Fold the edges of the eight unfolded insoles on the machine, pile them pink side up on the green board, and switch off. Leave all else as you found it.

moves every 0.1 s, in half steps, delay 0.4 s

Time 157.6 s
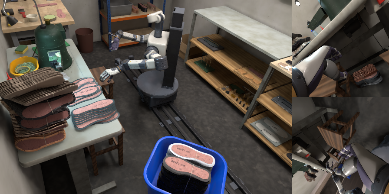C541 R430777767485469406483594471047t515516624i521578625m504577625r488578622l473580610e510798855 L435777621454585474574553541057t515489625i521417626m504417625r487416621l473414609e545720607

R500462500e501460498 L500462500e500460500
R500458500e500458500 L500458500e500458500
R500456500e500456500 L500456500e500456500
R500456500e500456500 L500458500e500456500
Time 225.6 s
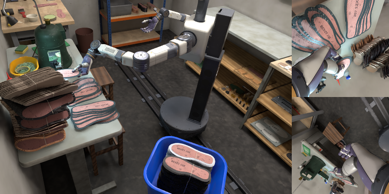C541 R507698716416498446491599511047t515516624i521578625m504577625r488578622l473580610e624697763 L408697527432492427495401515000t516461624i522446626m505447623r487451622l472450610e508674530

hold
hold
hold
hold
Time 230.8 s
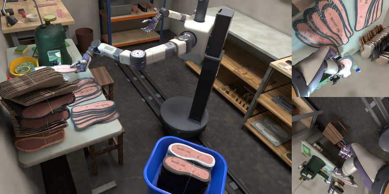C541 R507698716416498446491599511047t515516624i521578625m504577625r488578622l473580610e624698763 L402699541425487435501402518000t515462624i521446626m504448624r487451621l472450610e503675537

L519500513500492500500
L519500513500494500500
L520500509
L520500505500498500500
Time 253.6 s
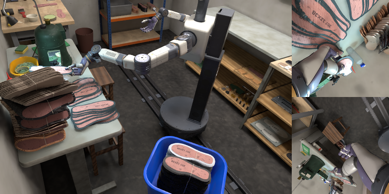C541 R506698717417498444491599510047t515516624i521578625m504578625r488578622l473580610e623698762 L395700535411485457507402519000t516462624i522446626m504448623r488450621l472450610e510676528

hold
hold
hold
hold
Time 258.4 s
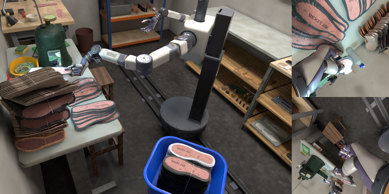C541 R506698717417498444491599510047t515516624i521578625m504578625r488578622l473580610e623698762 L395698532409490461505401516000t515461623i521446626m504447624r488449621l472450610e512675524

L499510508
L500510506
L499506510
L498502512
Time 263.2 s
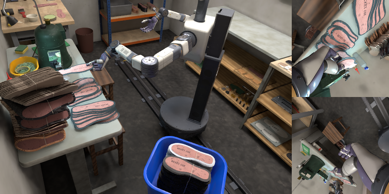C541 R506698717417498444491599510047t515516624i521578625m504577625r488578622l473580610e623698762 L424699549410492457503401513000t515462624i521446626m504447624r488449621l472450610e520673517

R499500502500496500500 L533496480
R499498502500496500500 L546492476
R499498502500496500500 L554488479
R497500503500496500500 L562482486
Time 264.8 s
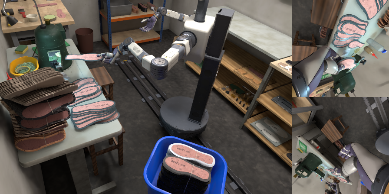C541 R505698718422499437490599510047t515516624i521578625m504578625r488578622l473580610e621698762 L438692569400491502509401511000t515462624i521447626m504448624r488449621l472450610e532669508

R499500502 L526504621500558500500e469504523
R499500502500496500500 L532504621500558500500e466506524
R499500504500496500500 L539506619500556500500e462506531
R497500503500496500500 L545508615500556500500
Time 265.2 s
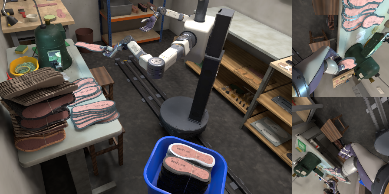C541 R504698718424499435490599510047t515516624i521578625m504578625r488578622l473580610e620698762 L440691599411492545512401506000t515462624i521447626m504448624r488449621l472450610e526671512

R497498501500496500500 L551510615500558500500
R497500501500496500500 L555512610500558500500
R497500501500496500500 L556512606500558500500
R499500504500496500500 L562514602500560500500t499489496i500507497m501503498r499500500
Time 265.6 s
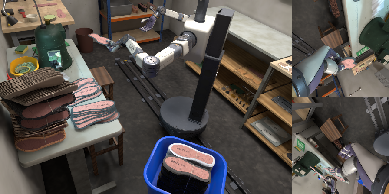C541 R504698719426499433490599509047t515516624i521578625m504577625r488578622l473580610e620699762 L447692624435491575514401501000t515462624i521447626m504448624r488449621l472450610e519672518

R499500504500496500500 L563516598499558502500
R499500504500496500500 L565518593499558502500
L562518583500556500500
R499500502500498500500 L542512551500538500500
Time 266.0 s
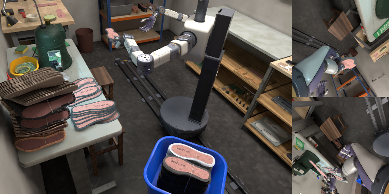C541 R504698719428499431490599509047t515516624i521578625m504578625r488578622l473580610e619699762 L458694644465492593513401496000t515462624i521447626m504448624r488449621l472450610e512674525

L520504522
hold
R501498498 L501500498
hold
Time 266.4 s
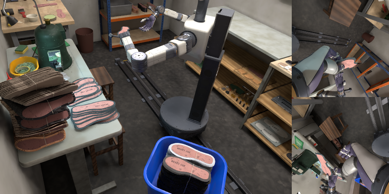C541 R504698720429499429490599509047t515516624i521578625m504577625r488578622l473580610e618699762 L472697663503492600511401492000t515462624i521447626m505448624r487449621l472450610e504678536

hold
Lt500488496i499506498r501501500
hold
hold
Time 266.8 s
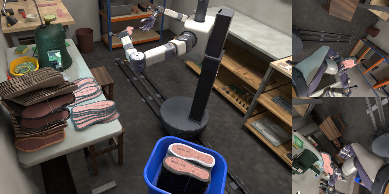C541 R504698719430499429489599509047t515516624i521578625m504577625r488578622l473580610e618699762 L475698665510492599511401491000t515462624i521447626m505448623r487449621l472450610e503679539

hold
hold
hold
hold
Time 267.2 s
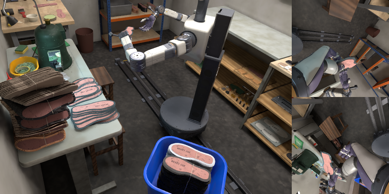C541 R504698720430499429489599509047t515516624i521578625m504578625r488578622l473580610e618699762 L475698665510492599511401491000t515462624i521447626m505448623r488449621l472450610e503679539

hold
hold
hold
hold
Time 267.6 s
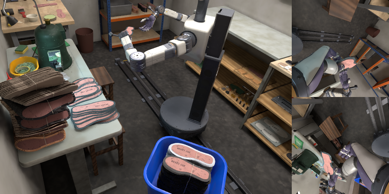C541 R504698720430499429489599509047t515516624i521578625m504577625r488578622l473580610e618699762 L475698665510492599510401491000t515462624i521447626m505448623r488449621l472450610e503679539

hold
hold
hold
hold
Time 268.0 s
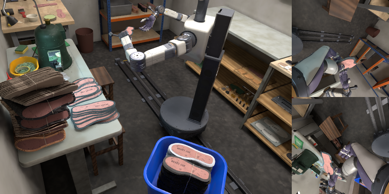C541 R504698720430499429489599509047t515516624i521578625m504577625r488578622l473580610e618699762 L475698665510492599511401491000t515462624i521447626m505448623r488449621l472450610e503679539

hold
hold
hold
hold
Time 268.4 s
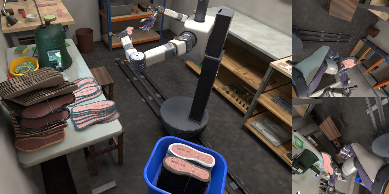C541 R504698720430499429489599509047t515516624i521578625m504578625r488578622l473580610e618699762 L475698665510492599511401491000t515462624i521447626m505448623r488449621l472450610e503679539

hold
hold
hold
Li500507497r500502499
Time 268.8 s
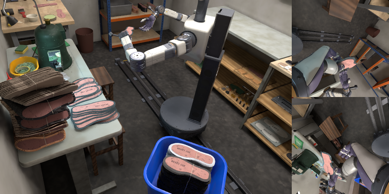C541 R504698720430499429489599509047t515516624i521578625m504577625r488578622l473580610e618699762 L475698665510492599511401491000t515462624i521447626m505448623r488449621l472450610e503679539

hold
hold
hold
hold
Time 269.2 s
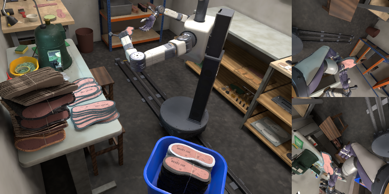C541 R504698720430499429489599509047t515516624i521578625m504577625r488578622l473580610e618699762 L475698665510492599511401491000t515462624i521447626m505448623r488449621l472450610e503679539

hold
hold
hold
hold
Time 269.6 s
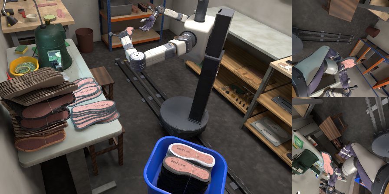C541 R504698720430499429489599509047t515516624i521578625m504578625r488578622l473580610e618699762 L475698665510492599511401491000t515462624i521447625m505448623r487450621l472450610e503679539

hold
hold
hold
hold
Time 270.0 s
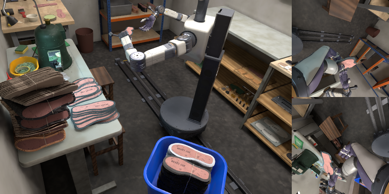C541 R504698720430499429489599509047t515516624i521578625m504578625r488578622l473580610e618699762 L475698665510492599511401491000t515462624i521447625m505448623r487450621l472450610e503679539

hold
hold
R497500503500486500500 L527504488515516495500
R496502505499474502500 L548506478524528491500
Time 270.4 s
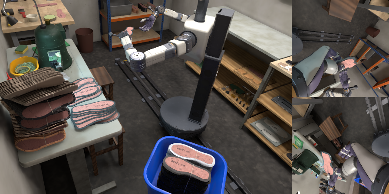C541 R504698720430499429489599509047t515516624i521578625m504577625r488578622l473580610e618699762 L475698665510492599511401491000t515462624i521447625m505448623r487450621l472450610e503679539

R495500502499476502500 L540506478522522493500
hold
L504498499
hold
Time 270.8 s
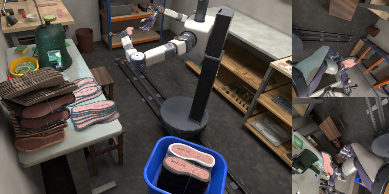C541 R504698720434499425489599508047t515516624i521578625m504577625r488578622l473580610e616700761 L478698664516486598507401485000t515462624i521447625m505448623r487450621l472450610e505683536

L500500500500502500500
R500500500 Lt501488496m499503499
L500500500
hold
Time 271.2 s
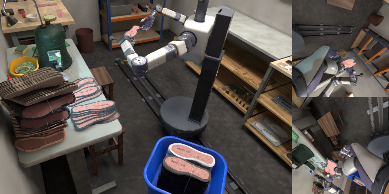C541 R503698720440498420488599507047t515516624i521578625m504577625r488578622l473580610e614700761 L482698662522479595504403478000t515462624i521447625m505448623r487450621l472450610e506685535

hold
hold
hold
hold
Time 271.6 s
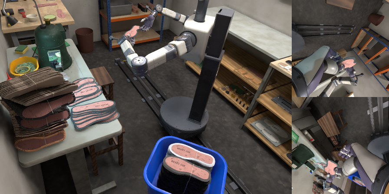C541 R503698720440498420488599507047t515516624i521578625m504577625r488578622l473580610e614700761 L482698662523479595504403478000t515462624i521447625m504448624r487450621l472450610e506685535

hold
hold
hold
hold
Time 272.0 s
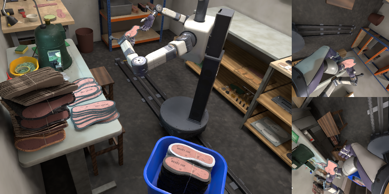C541 R503698720440498420488599507047t515516624i521578625m504578625r488578622l473580610e614700761 L482698662523479595504403478000t515462624i521447625m504448624r487450621l472450610e506685535

hold
hold
hold
R486500478498502499500t500502500i500498500m500498500r500497500l500499500
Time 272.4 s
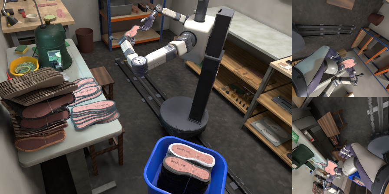C541 R503698720440498420488599507047t515516624i521578625m504578625r488578622l473580610e614700761 L482698662523480595504403478000t515462624i521447625m504448624r487450621l472450610e506685535

R472502459t500505500i500495500m500495500r500495500l500497500
R467502450498502499500m500495500r500495500l500497500
R468502457t500504500i500495500m500495500r500495500l500497500 Lt500487496
R474498465t500504500i500496500m500495500r500495500l500497500
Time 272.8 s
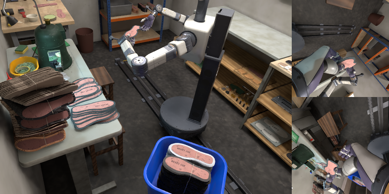C541 R503698720439498420488599507047t515516624i521578625m504577625r488578622l473580610e614700761 L482698662523480595504403478000t515462624i521447625m504448624r487450621l472450610e506685535

R478500471i500496500m500495500r500495500l500496500
R487500483t500504500i500496500m500495500r500494500
Rt500504500i500496500m500495500r500494500l500496500
Rt500504500i500496500m500495500r500494500l500496500
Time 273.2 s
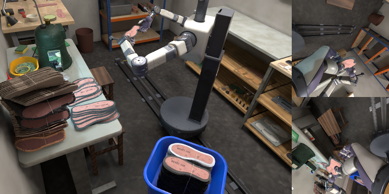C541 R497698711439497421488599506036t515521624i521572625m504571625r488572622l473576610e606702759 L482698662523480595504403478000t515462624i521447625m504448624r487450621l472450610e506685535

Rt500504500i500496500m500495500r500494500l500496500
Rt500504500i500496500m500495500r500494500l500495500
Rt500504500i500495500m500495500r500494500l500495500
Rt500504500i500495500m500495500r500494500l500494500
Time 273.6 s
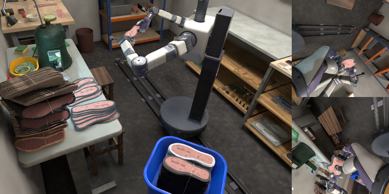C541 R494698708438498421488599506027t515525624i521567625m504566625r488565622l473572610e604702758 L482698662523479595504403478000t515462625i521446626m504448624r487450621l472450610e506685535

Rt500504500i500495500m500495500r500494500l500494500
Rt499505500i500495500m500495500r500495500l500494500
Rt499505500i500495500m500495500l500494500
Rt500505500i500495500m500496500l500494500
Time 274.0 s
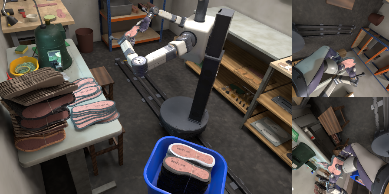C541 R495698708438497421488599506015t515530624i521561625m504559625r488557622l472566610e604702758 L482698662523479595504403478000t515462625i521446626m504448624r487450621l472450610e506685535

Rt500505500i500495500l500494500
Rt500502499i500499499m500499499r500496500l500493500 Lt499487495m501503498r501502499
Rt501508497i500497498m500498498
Rt501513495i499494497m500496498
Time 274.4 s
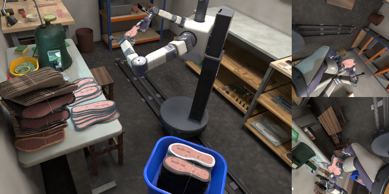C541 R495698708438497421488599506003t515536624i521555626m504552626r488551622l472558610e604702758 L482698662523480595504403478000t515462625i521446626m504448624r487450621l472450610e506685535

Rt502514495i499493497r500498499
Rr501497498
Rm501496498l500499500 Lr500501500
Rt501513496
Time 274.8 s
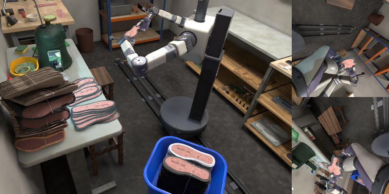C541 R495698708438497421488599506000t515537624i521554625m504552625r487549622l472550610e604702758 L482698662523479595504403478000t515462624i522446626m504448623r488450621l472450610e506685535

R500500500r500498499
hold
hold
hold
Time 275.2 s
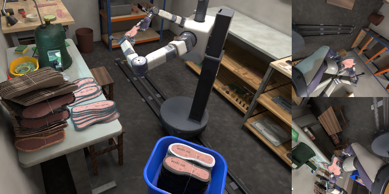C541 R495698708438498421488599506000t515538624i520553625m504551625r488548622l472549610e604702758 L482698662523480595504403478000t515462624i522446626m504448623r488450621l472450610e506685535

Lt499489496i499507498
Lt500495498i500503499m500501499
Lt500501500i500499500m500499500r500499500l500499500
Lt500503500i500497500m500497500r500497500l500497500
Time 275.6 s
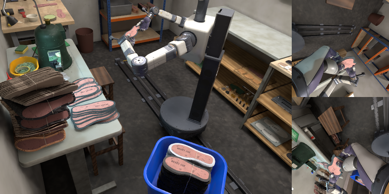C541 R495698708438498421488599506000t515538624i520553625m505551625r487548622l472549610e604702758 L482698662523480595504403478000t515462624i522446626m504448623r488451621l472450610e506685535

Lt500504500i500495500m500495500r500494500l500495500
Lt500514500i500482501m500488501r500487500l500480500
Lt500520500i500480500m500482502r500476501l500474500
Lt500516500i500484499
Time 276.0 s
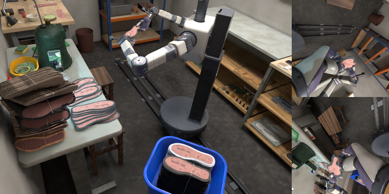C541 R495698708438498421488599506000t515538624i520554625m505551625r487548622l472549610e604702758 L482698662523480595504403478002t516463624i522445626m504447623r488450621l472449609e506685535

Lm500487501r500487500l501489499
Lr499495500
Rt500513495
Li499500500
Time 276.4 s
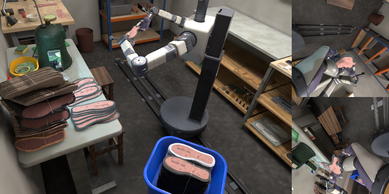C541 R495698708438498421488599506000t515538624i520554625m505551625r487547622l472549610e604702758 L482698662523479595504403478035t515479625i522427626m504432625r488431622l472426610e506685535

Lr500499500
hold
L501500498
L495504479
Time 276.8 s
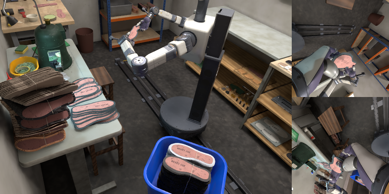C541 R495698708438498421488599506000t515538624i520554625m505551625r487547622l472549610e604702758 L482698662523479595504403478047t515484624i522422625m504422625r487423622l473420609e506685535

L489510452
L485514433
L484514431
R505500487500488500500 L489514435499508502500
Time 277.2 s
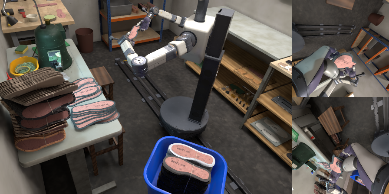C541 R495698708438498421488599506000t515538624i520554625m505551625r487547621l472549610e604702758 L482698662523479595504403478047t515484624i521422625m504422625r487422622l473420609e507685534

R509500469500474500500 L495510441496516505500e519488475
R512498460500466500500 L509504455495530509500e505490491
R514498458500464500500 L523500470494542513500e490496509
R518500462500462500500 L541498493495550515500
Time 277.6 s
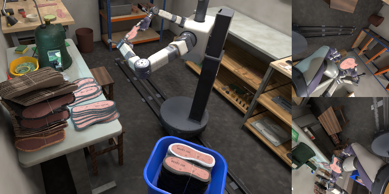C541 R495698707439498421488599506000t515538624i520554625m505551625r487547622l472549610e603703758 L479701649523480595504403478047t515484624i521422625m504422625r487422622l473420609e513685526

R516500465500462500500 L549494513495552515500
R519500469502462501500 L560496534497552516500
R521498469502462501500t499514495i500493498 L565494550496552518500
R524498474499462502500 L549498542498536512500
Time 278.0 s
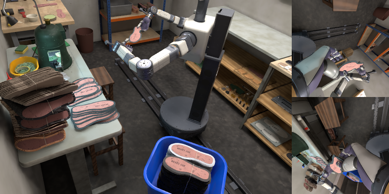C541 R498698699459498409487599503000t515538624i520554625m505551625r487547621l472549610e597703756 L483702640545485588506402481047t515484624i521422625m504422625r487422622l473420609e512684527

R522500478500464500500 L522498521500516506500
R516500484500474500500
hold
R503500499
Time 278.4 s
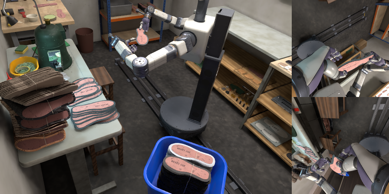C541 R503698692484498401486599501000t515538624i521554625m505551625r487547621l472549610e591703753 L496701647574494567510403480047t515484624i521422625m504422625r487422622l473420609e504686538

hold
hold
hold
hold
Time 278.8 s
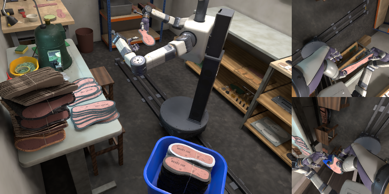C541 R506698690498498400486599499000t515538624i521554625m505551625r487547622l472549610e588703752 L497701647576495565511403480047t515484624i521422625m504422625r487422622l473420609e504686538

hold
hold
hold
hold
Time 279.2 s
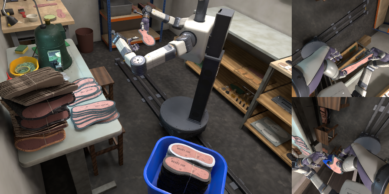C541 R507698690498498400486599499000t515538624i521554625m505551625r487547622l472549610e588703752 L497701648576495565511403480047t515484624i521422625m504422625r487422622l473420609e504686538

hold
L518504515503500492500t500495500i500505500m500505500r500505500l500505500
L536508530505500485500
L548506540505500485500t500495500i500505500m500505500r500505500l500505500
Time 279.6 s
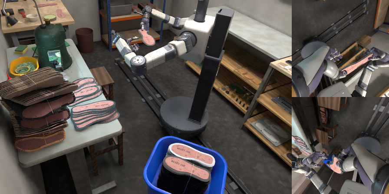C541 R507698690498498400486599499000t515538624i521554625m505551625r487547622l472549610e588703752 L497701648576495565511403480047t515484624i521422625m504422625r487422622l473420609e504686538

L546502539t500495500i500505500m500505500r500506500l500505500
L541496533501500496500i500505500m500505500l500505500e493502514
L536496530t499496500i500505500m500505500r500506500l500505500e492494512
L529494525t499495500i500505500m500505500r500506500l500505500e492494512
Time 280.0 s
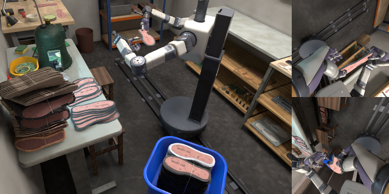C541 R507698690498498400486599499000t515538624i521554625m505551625r487547622l472549610e588703752 L502702651575489565505403478039t515480625i521427625m504427625r487426622l473424609e504689540

L524494521t500495500i500505500m500505500r500506500l500505500e494500513
L516498514t500495500i500505500m500505500r500506500l500505500
Lt500495500i500505500m500505500r500506500l500505500
Lt500495500i500505500m500505500r500506500l500505500
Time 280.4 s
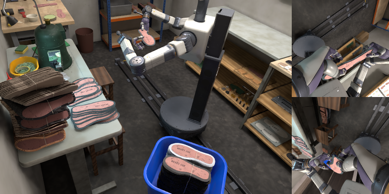C541 R507698690498498400486599499000t515538624i521554625m505551625r487547622l472549610e588703752 L509701657575486564502403477029t515476625i521432625m504432625r487432622l473430609e503689542

Lt500495500i500505500m500505500r500506500l500505500
Lt500495500i500505500m500505500r500506500l500505500
Lt500495500i500505500m500505500r500506500l500505500
Lt500494500i500506500m500505500l500505500
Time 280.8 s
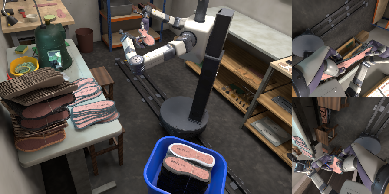C541 R507698690498498400486599499000t515538624i521554625m505551625r487547622l472549610e588703752 L512701661575486564502403477016t515469625i521439625m504439625r487441622l472437609e502689544

Lt500494500i500505500m500505500l500505500
Lt500497499i500502499m500500499r500503499l500506500
Lt501493497i500504498m500500499
Lt501488495i500506497m500501498r500502500
